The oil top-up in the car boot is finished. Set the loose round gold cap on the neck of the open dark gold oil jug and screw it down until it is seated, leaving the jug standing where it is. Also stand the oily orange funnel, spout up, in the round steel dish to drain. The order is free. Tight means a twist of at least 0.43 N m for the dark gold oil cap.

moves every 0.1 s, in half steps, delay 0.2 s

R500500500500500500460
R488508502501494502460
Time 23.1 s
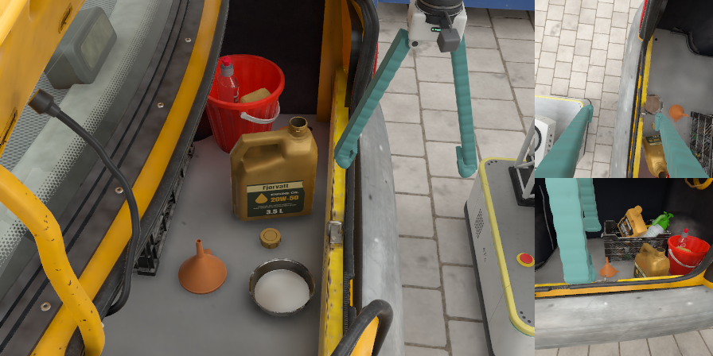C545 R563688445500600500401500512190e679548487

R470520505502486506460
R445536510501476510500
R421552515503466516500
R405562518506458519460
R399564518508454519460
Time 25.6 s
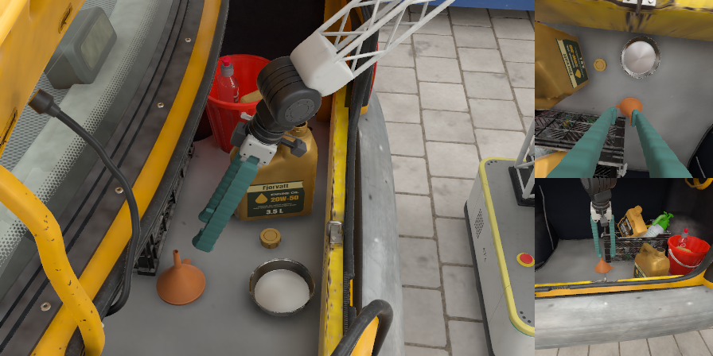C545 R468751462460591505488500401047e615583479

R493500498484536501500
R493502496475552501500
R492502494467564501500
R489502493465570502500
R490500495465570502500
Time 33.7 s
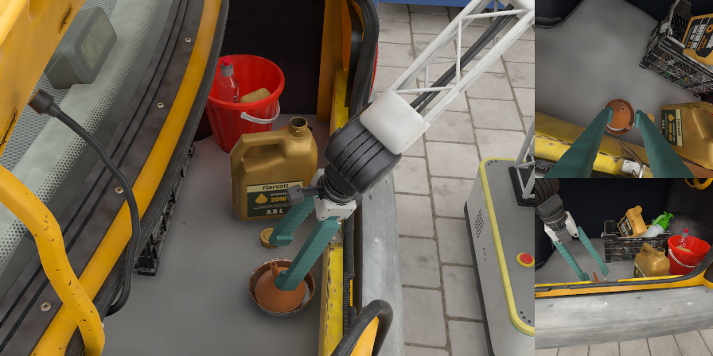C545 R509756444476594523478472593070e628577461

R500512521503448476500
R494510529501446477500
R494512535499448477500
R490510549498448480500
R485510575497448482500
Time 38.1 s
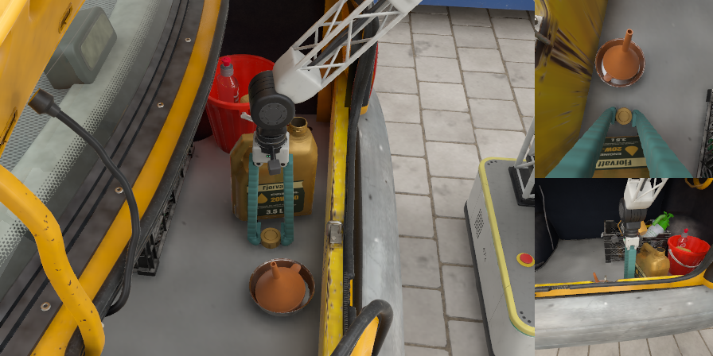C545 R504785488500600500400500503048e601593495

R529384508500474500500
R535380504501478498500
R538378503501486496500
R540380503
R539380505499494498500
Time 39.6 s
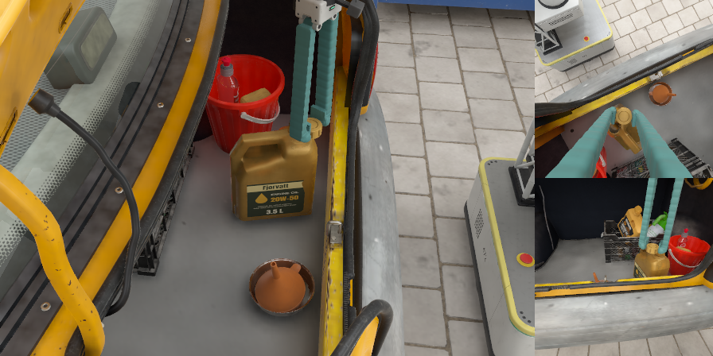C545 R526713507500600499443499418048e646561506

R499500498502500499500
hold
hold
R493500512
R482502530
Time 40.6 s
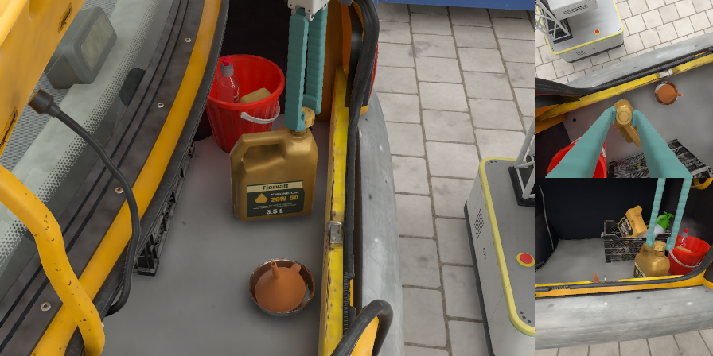C545 R521714517500600499446499416048e641564510

R500522500
R500520500
R500520500
R502514499
hold
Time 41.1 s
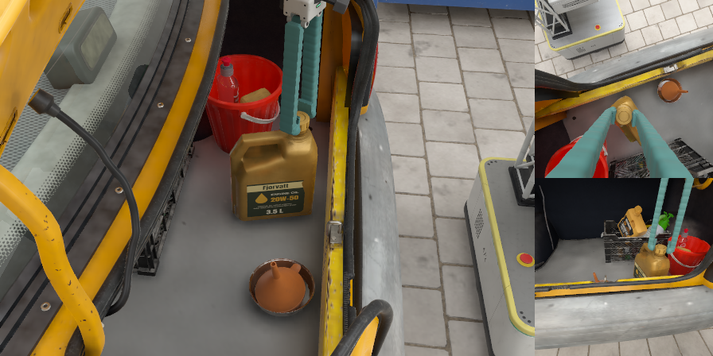C545 R520720519499600500446499416048e639565510

R500504500
hold
hold
R502506499500514500500
R502512499500534500500
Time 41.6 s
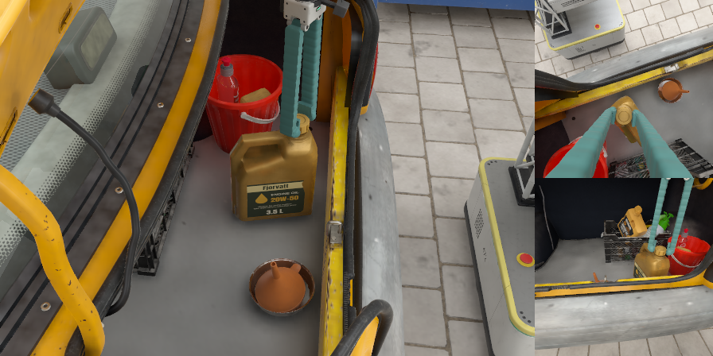C545 R520721519499600500446499416048e639565510

R502512499500554500500
R502514499498572501500
R502514499498582501500
R500514500498586501500
R500514500498586501500
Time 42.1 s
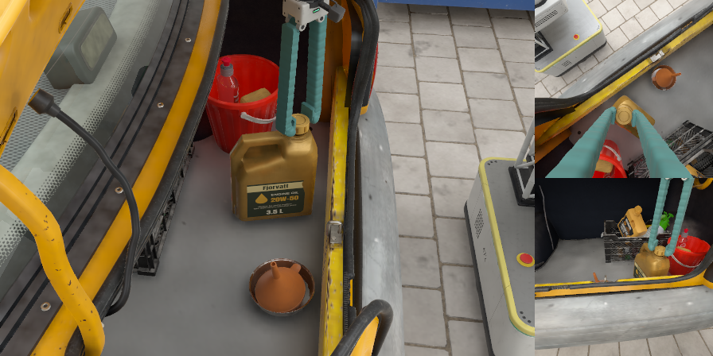C545 R520721519499600500415499448048e639565510

R500514500498584501500
R500512500498584501500
R500512500498586501500
R500512500500586500500
R500512500500586500500
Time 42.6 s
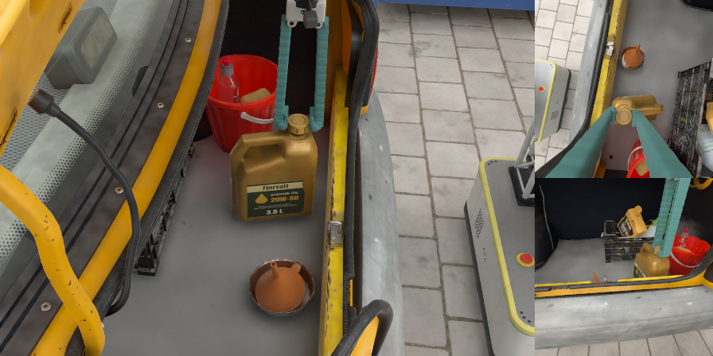C545 R520722519499600500403499523048e639565510

R500512500498584501500
R500512500498584501500
R500512500500586500500
R500512500500586500500
R500512500500586500500
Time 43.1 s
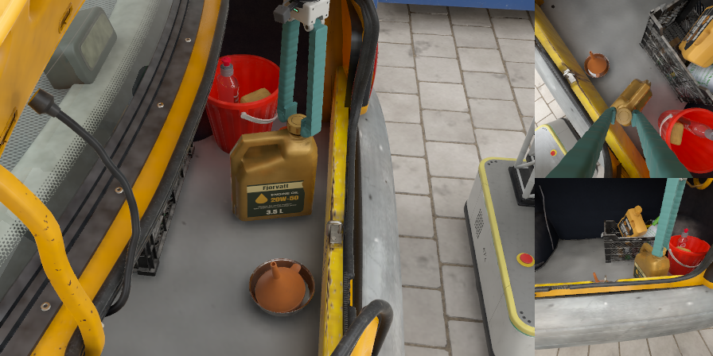C545 R520722519499600500447500585048e639565510

R500512500500586500500
R500512500500584500500
R500512500500584500500
R500512500500586500500
R500512500500586500500
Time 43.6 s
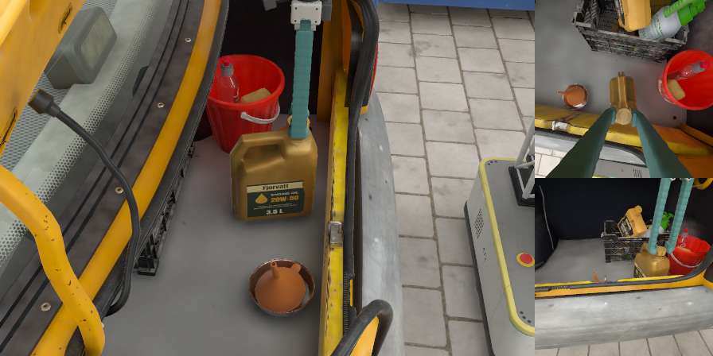C545 R520722518499600500522500598048e639565510

R500512500500584500500
R501514502500584500500
R501516502500586500500
R500520500498586499500
R500522500498586499500
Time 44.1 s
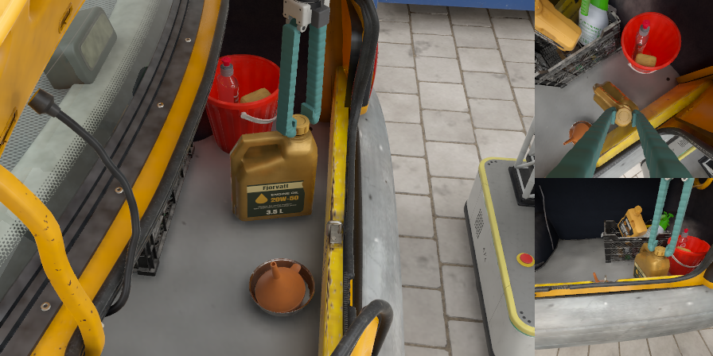C545 R520722518498600500584501554048e639565510

R500526500500584500500
R500528500500578500500
R500528500500568500500
R501528502498558501500
R501528502498550501500
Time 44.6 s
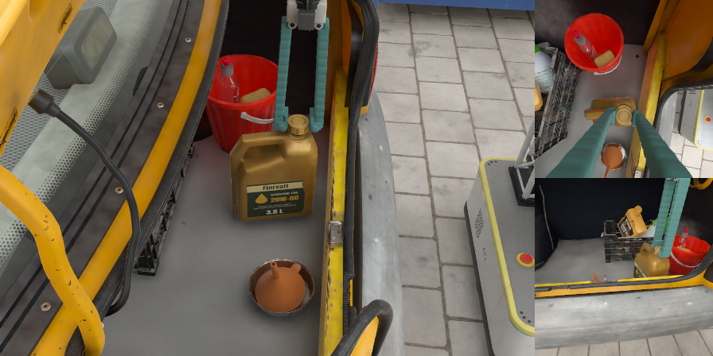C545 R520722518499600500599501483048e638565510

R502526499499544498500
R502524499499536498500
R502524501500524500500
hold
hold
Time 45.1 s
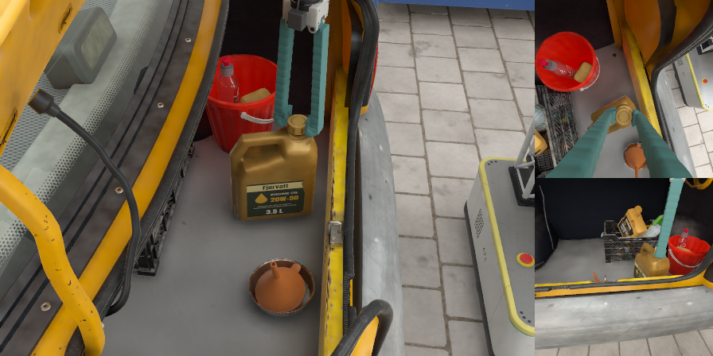C545 R520723518499600500586501449048e638565510

R502512499499502498500
R502502499499500498522
R502500499
hold
hold
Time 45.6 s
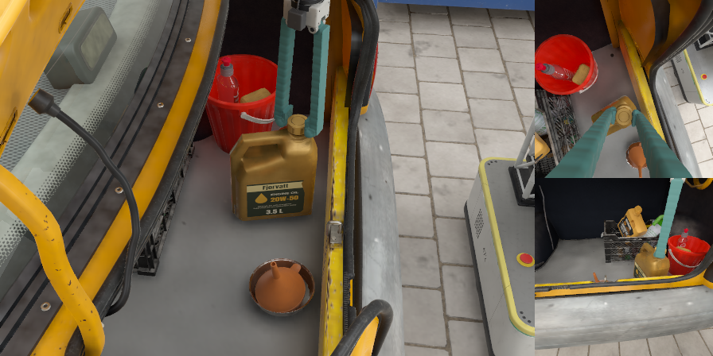C545 R520723519498600500585501448048e639565510

hold
hold
R500496500
R500480500
R500462500
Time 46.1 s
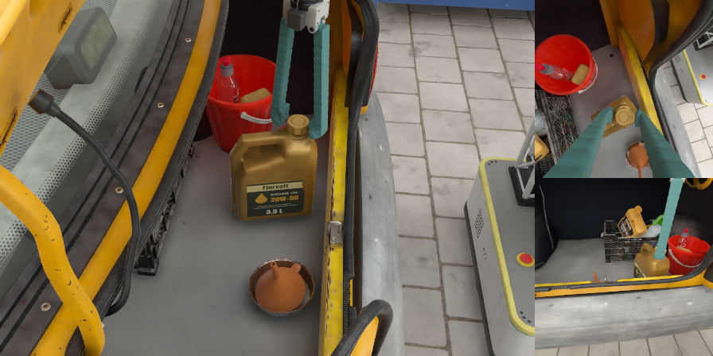C545 R520723518499600500585501447070e638565510

R502438499
R502420499
R502410499
R502418501
R502438501
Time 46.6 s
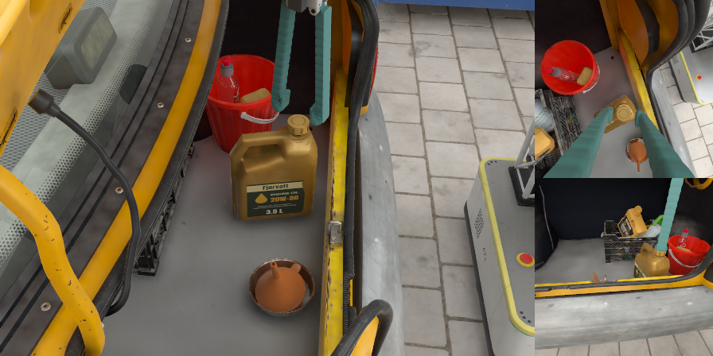C545 R520708518499600500585501447070e644562509

R501458502
R500478500
hold
hold
hold
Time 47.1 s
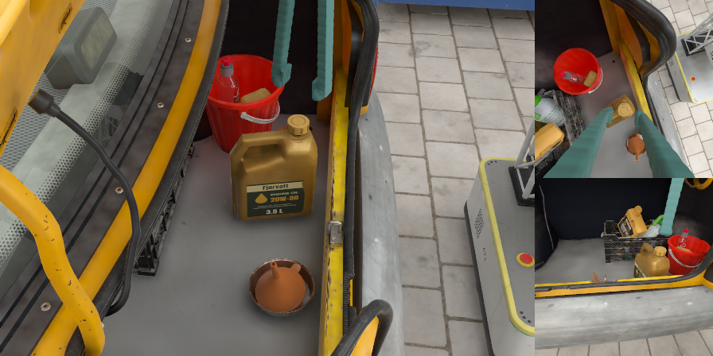C545 R520695519499600500585501447070e647560509

hold
hold
hold
hold
hold
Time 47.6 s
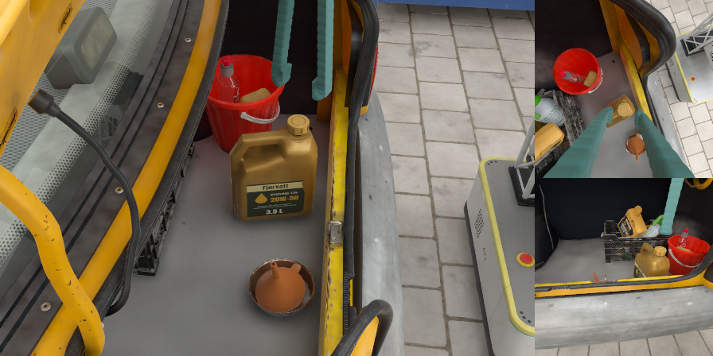C545 R520695519499600500585501447070e646560509

hold
hold
hold
hold
hold
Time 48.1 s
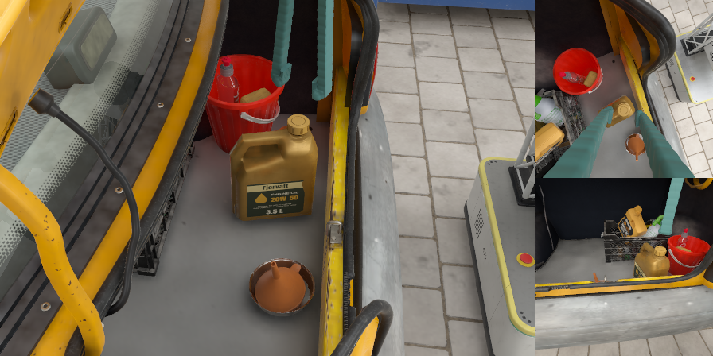C545 R520695519499600500585501447070e646560509

done
